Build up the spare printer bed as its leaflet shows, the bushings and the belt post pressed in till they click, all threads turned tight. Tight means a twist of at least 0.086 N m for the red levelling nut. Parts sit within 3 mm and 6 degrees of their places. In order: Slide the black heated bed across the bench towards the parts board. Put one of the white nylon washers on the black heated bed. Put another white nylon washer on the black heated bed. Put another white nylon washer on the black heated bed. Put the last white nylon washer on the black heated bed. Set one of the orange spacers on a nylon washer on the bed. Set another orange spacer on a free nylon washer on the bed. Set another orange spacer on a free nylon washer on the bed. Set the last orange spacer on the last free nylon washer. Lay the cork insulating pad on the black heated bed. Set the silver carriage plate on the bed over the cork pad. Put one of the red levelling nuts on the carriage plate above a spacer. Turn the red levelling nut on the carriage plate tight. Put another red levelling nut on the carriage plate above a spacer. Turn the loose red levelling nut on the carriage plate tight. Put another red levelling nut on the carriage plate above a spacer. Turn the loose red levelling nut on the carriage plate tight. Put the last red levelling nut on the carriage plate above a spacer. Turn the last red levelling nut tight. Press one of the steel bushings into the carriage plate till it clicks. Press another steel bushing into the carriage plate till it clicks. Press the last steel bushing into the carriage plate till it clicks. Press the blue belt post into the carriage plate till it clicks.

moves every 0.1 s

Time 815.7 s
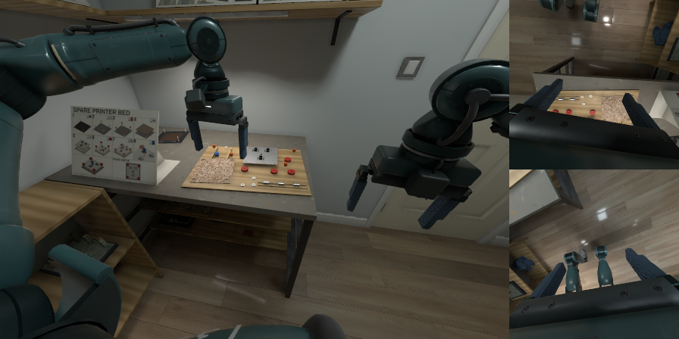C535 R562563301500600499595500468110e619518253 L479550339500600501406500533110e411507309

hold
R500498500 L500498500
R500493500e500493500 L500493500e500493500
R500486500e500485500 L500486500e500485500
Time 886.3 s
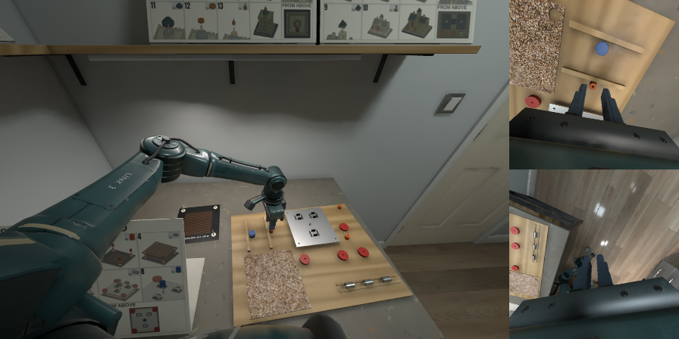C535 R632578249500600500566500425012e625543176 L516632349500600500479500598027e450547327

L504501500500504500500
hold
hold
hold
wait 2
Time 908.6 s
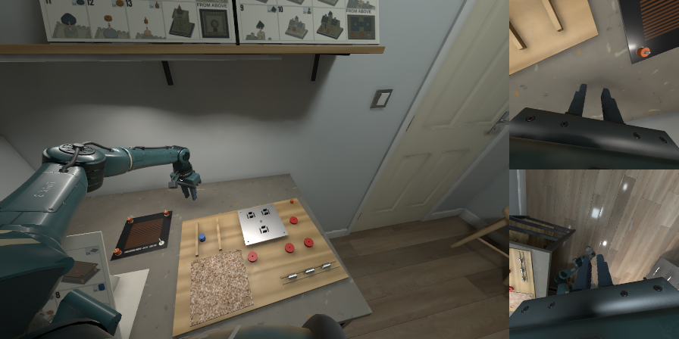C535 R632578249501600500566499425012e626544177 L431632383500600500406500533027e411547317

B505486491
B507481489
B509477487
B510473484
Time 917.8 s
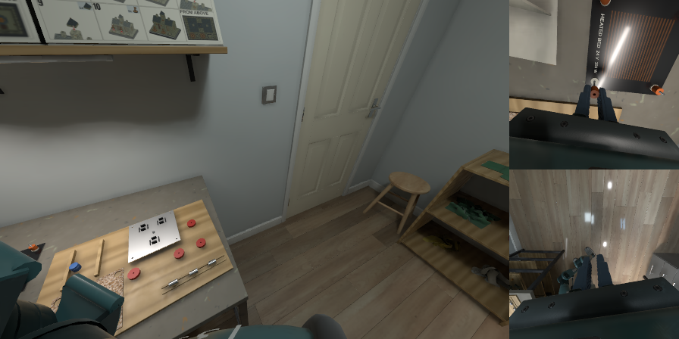C535 R632578249500600500566500425012e625544176 L322634301499600500459499591014e371546254

L500510501
L500508500
hold
hold
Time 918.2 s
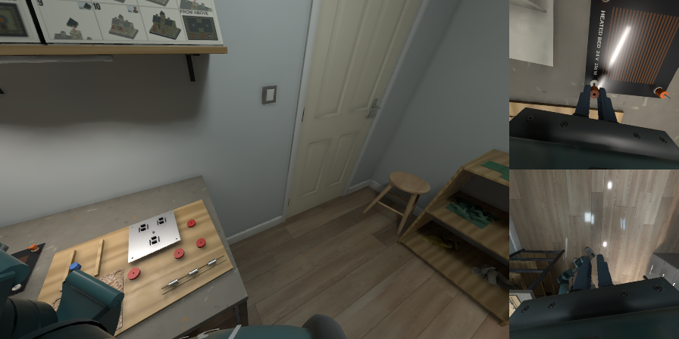C535 R632578249500600500566500425012e625544176 L322637301499600500459500591014e371548255

hold
L500500500
L500501500
L500507500
L500512500e501510504
L499513500e502520499
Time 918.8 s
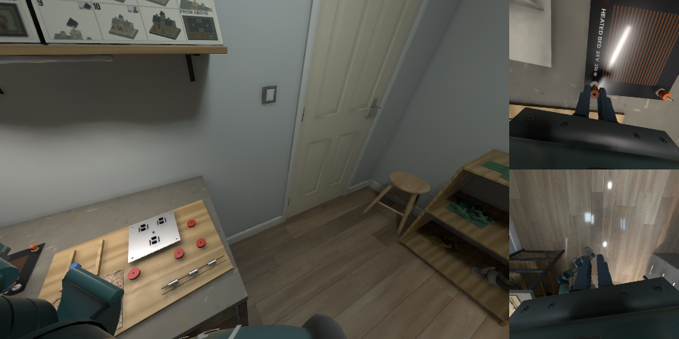C535 R632578249500600500566500425012e625544176 L322640301499600500459499591014e372550256

L499513499e503527495
L501509500e502521496
L501504500
hold
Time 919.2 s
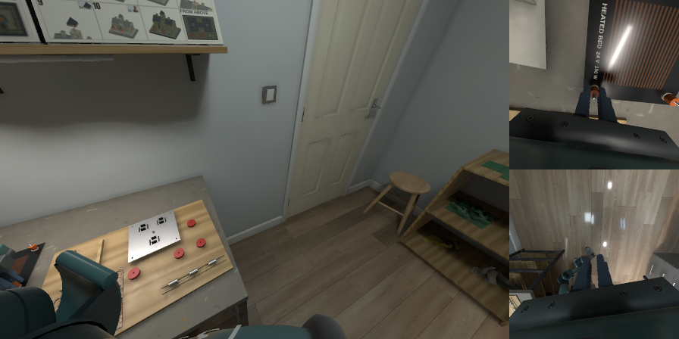C535 R632578249500600500566500425012e625544176 L322643301499600500458499591014e373557255

hold
L500501500500500499514
hold
L500500500
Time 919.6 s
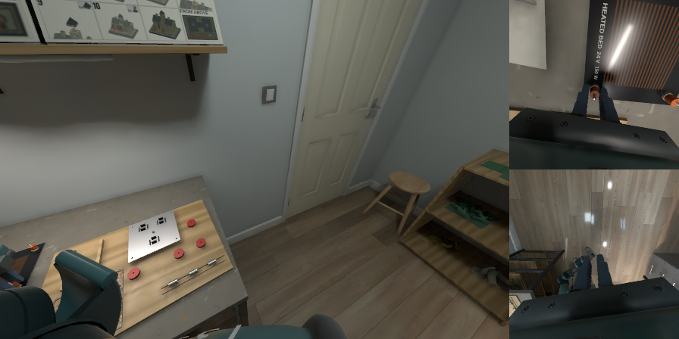C535 R632578249500600500566500425012e625544176 L322643301500600500459500591024e373557255

hold
hold
hold
R500500500500500500488 L500486500e498495493
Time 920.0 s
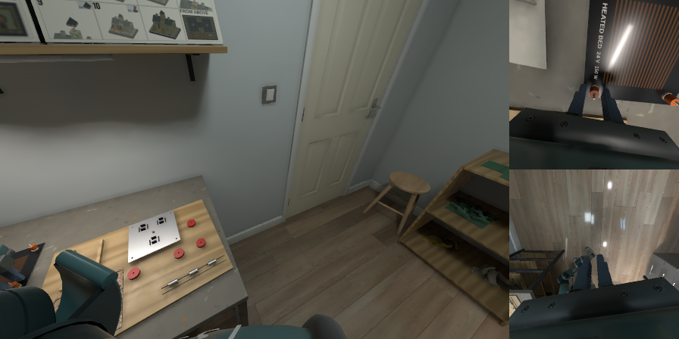C535 R632578249500600500566500425012e625544176 L322643301500600500459500591028e373557255

R499501502 L503472501499500500472e498487485
R491505510500498500500 L517469504499497500500
R482510520500496500500 L533475508500494500500
R474514531500494500500 L545485512500492500500
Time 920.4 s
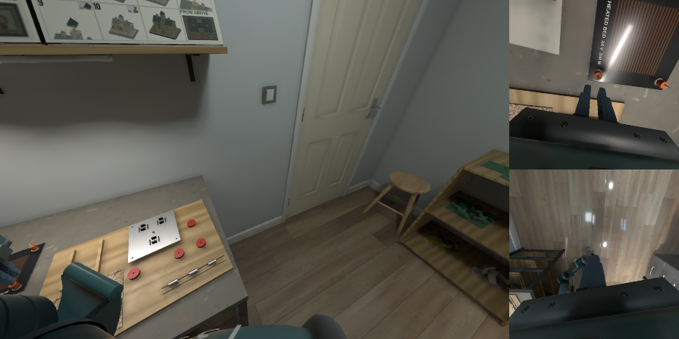C535 R628580253500600500568499427000e627542180 L329632303500600500455500589009e372551247

R469516536500494500500 L551493513500491500500
R466518538500493500500 L553498514500490499500
R464519538501493501500 L554499514500489499500e500497495
R464518537501493501500 L555499514500490499500e500500499
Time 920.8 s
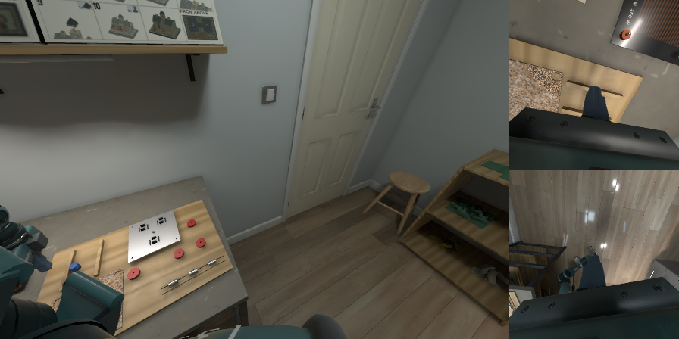C535 R614588268500600499575499433000e633539196 L350630309499600500443500582000e372548241

R464518536501493500500 L554498514500490499500e500501502
R463518536501493500500 L554498514500490499500e499498509
R461518535500493500500 L554498515500490500500e499499513
R461518534500493500500 L554498514500490500500e499499517
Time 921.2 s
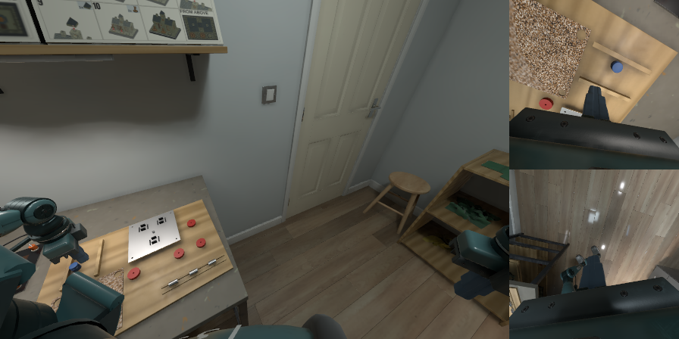C535 R598596283501600499581499441000e634538218 L373629315499600500431500573000e371548244

R461518533501493501500 L553498514500490499500e499498520
R460519532501493501500e488501551 L553499513500490499500e500498526
R460518531501493500500 L553499514500490499500e501498530
R459518531500493500500 L553499515500490500500
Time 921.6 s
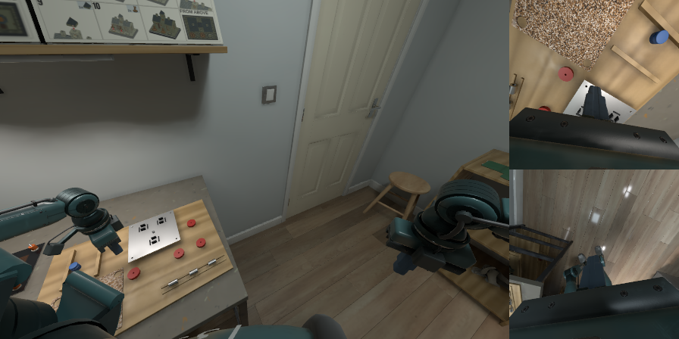C535 R581603297501600500587499450000e629538240 L396628321500600500422500562000e371547255

R458518530500493501500 L553498515500490500500
R457518529501493501500 L553499514500490500500
R457518527501493500500 L553500513500490499500
R457518526500493500500 L553499514500490499500
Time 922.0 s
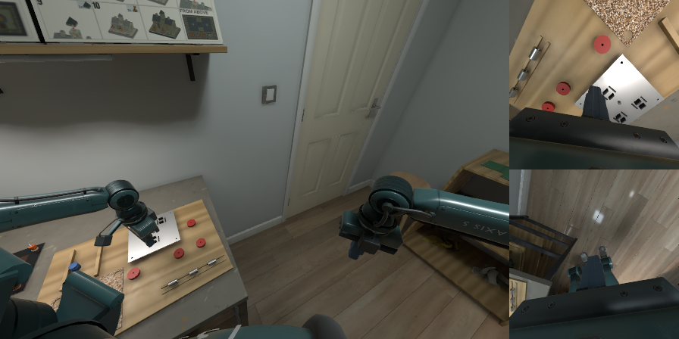C535 R563611309500600499591499459000e618542260 L419627327499600500414500550000e375543273

R455518526500493500500 L554499514500490499500
R455519525501493500500 L553500514500490500500
R456519523501493500500 L552500514500490500500
R455519523501493501500 L553501515500490500500
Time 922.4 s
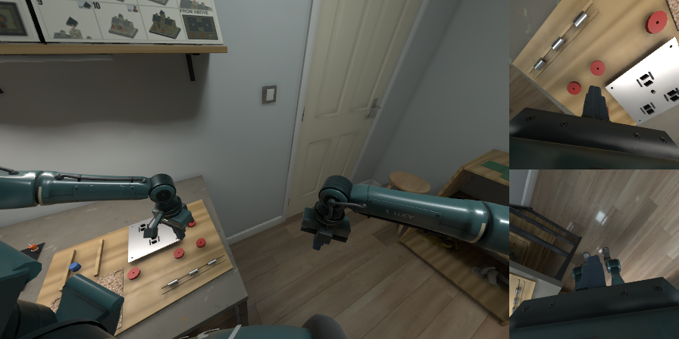C535 R543619319501600499595499469000e602548275 L442627333499600500407500537000e385540295

R456520522500494501500 L552502514500490499500
R457520520500494500500 L551503514500490499500
R461518517501494500500 L546504512500491500500
R471513513501496500500 L534504509501494500500e530500523
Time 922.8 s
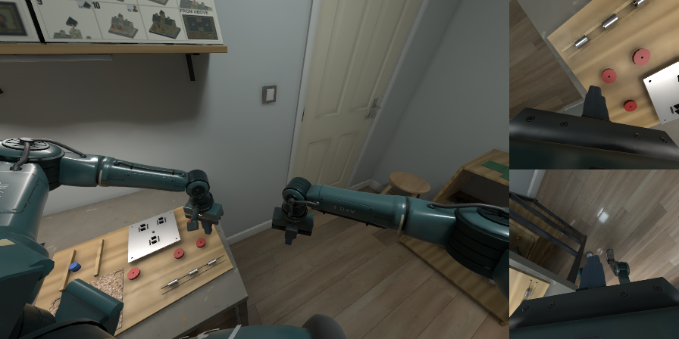C535 R525627327500600499597499478000e584554284 L463629339500600499403500523000e401541311

R481509508500497500500 L523502506501496499500
R491504504 L510500503
L503500501
L500500500
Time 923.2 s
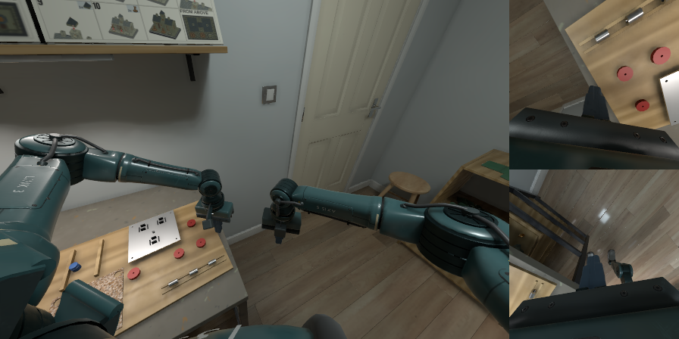C535 R520630329500600499598499480000e577556285 L469629340500600500402500520000e407541315

hold
B500501501
B499502506
B499505516
B498508528
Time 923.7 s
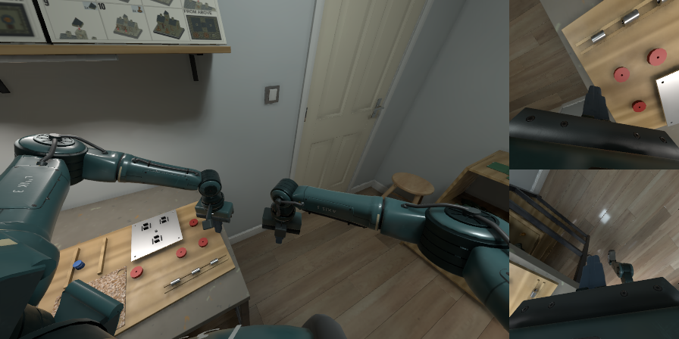C535 R520630330500600499598500480000e577556285 L469629340500600500402500520000e406541315

B497512540
B496515551
B495518559
B494520567
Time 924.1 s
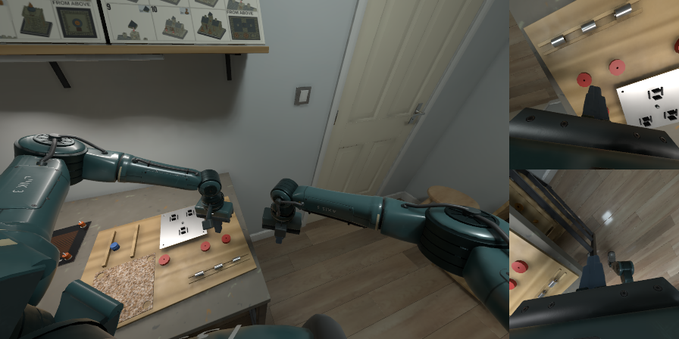C535 R520630330500600499598500480000e578556285 L469629340500600500402500520000e406541315

B494522572
B494523576
B493523579
B493523580
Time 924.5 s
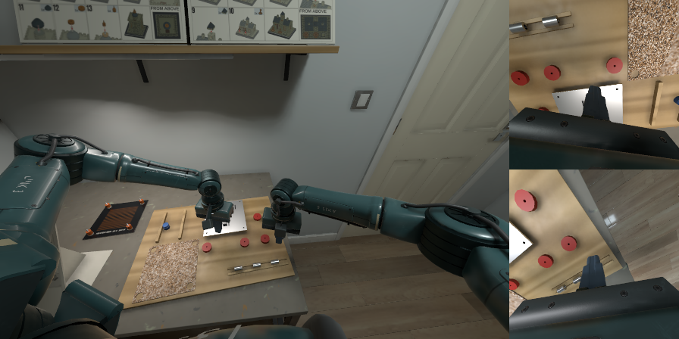C535 R520630329500600499598499480000e578556285 L469629340501600500402501520000e406541315

B493523579
B493522574
B494521570
B495519563
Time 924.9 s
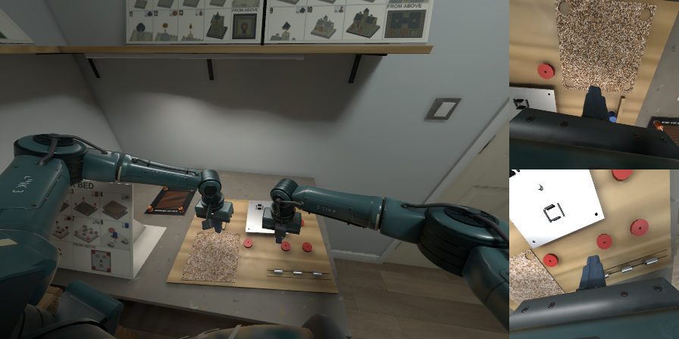C535 R520630330501600499598499480000e578556285 L469629340501600500402501520000e406541315

B496516555
B496514546
B497511535
B498507523
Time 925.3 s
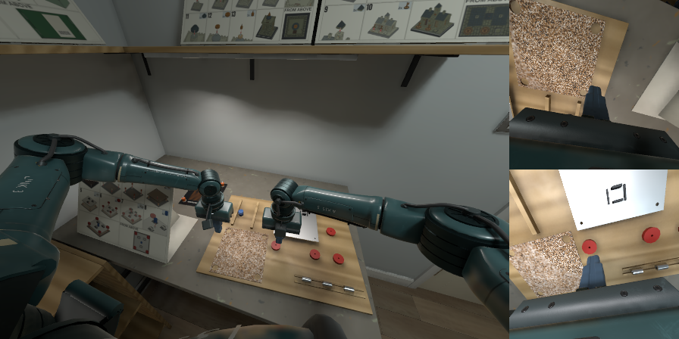C535 R520630330501600499598499480000e578556285 L469629340501600500402501520000e407541315

B499503512
L501500500500500501500
hold
hold
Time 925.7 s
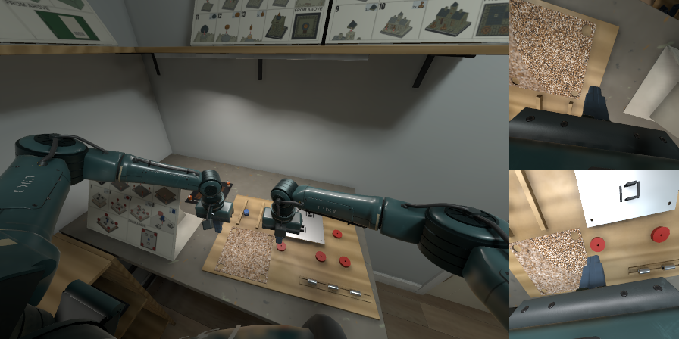C535 R520630330500600499598499480000e578556285 L469629340500600500402500520000e406541315

hold
hold
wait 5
L501500499
hold
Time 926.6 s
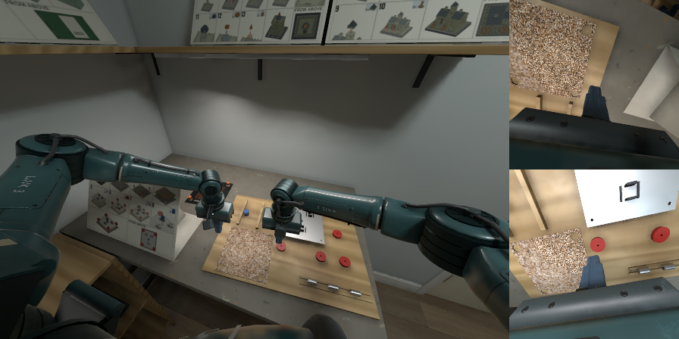C535 R520630330500600499598500480000e578556285 L469629340500600500402500520000e407541315

hold
hold
R497510491500501501500 L501511492500501499500
R493521483501501502500 L502521485499502497500
R493526481501501503500 L501525485
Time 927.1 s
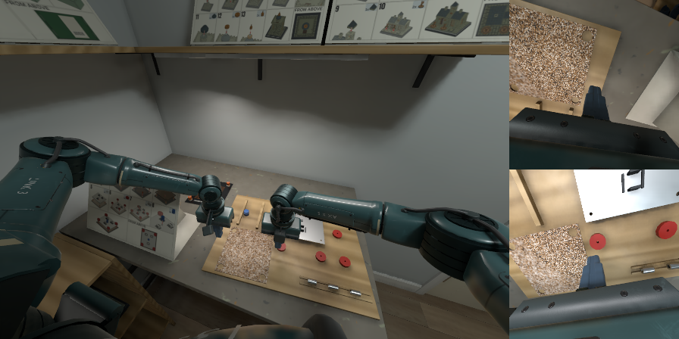C535 R519634326499600500598501479000e579558284 L469634337502600499402502521000e406543315

R495524486 L501523490500501498500
R498521493 L501520495
R499517498 L500515499
L499509500
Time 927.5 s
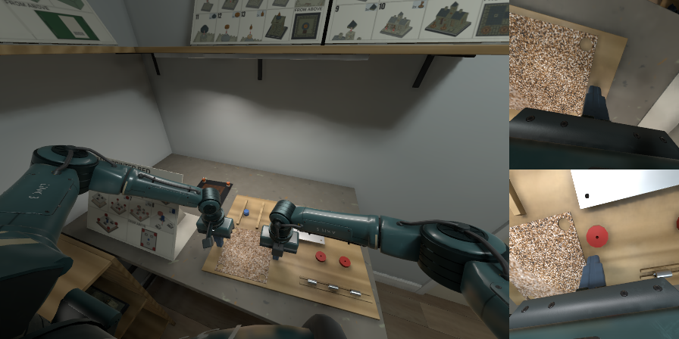C535 R517642322497600500598503479000e579563283 L470642334503600499403503522000e408547315

R500503500
R500501500
hold
L500501500
R497501501 L503500499
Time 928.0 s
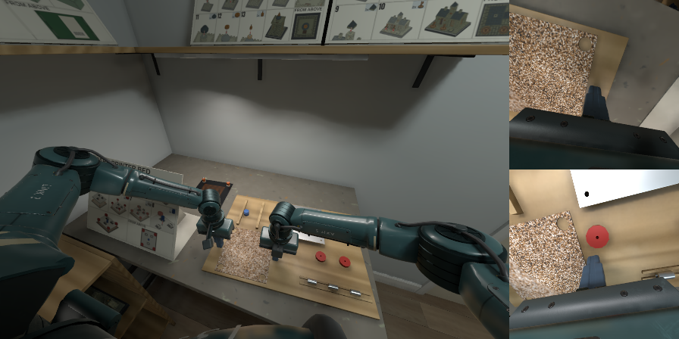C535 R517644322497600500598503479000e578564283 L470643335503600500403503522000e408547315

R493500502 L506500498
R490500502 L509500498
R492500502 L508500499
hold
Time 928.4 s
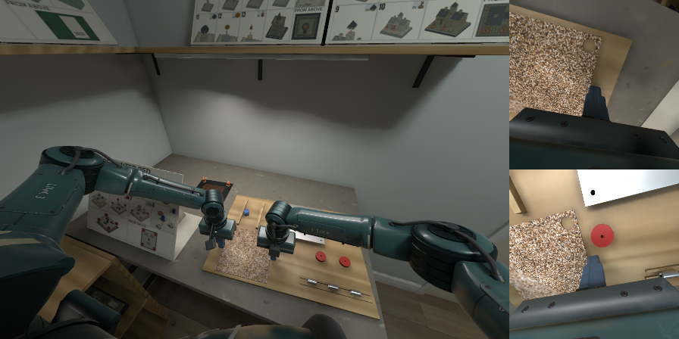C535 R516644323499600500598501478000e576564284 L471643334502600500402502522000e409548316

R493500501 L507500499
hold
hold
R494486501 L507486499e498490500
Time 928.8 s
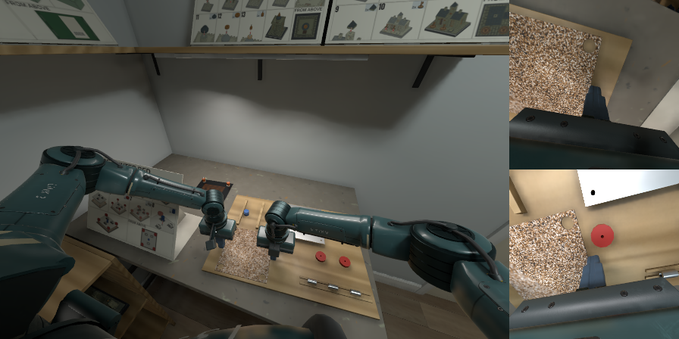C535 R516643323499600500598501478000e576564284 L471642334501600500402501522000e410548317

R495473502 L509473500
R501466506501501503500 L515467506500501498500
R508469511501502503500 L523469512499502498500
R517480518500503503500 L533480520499504498500
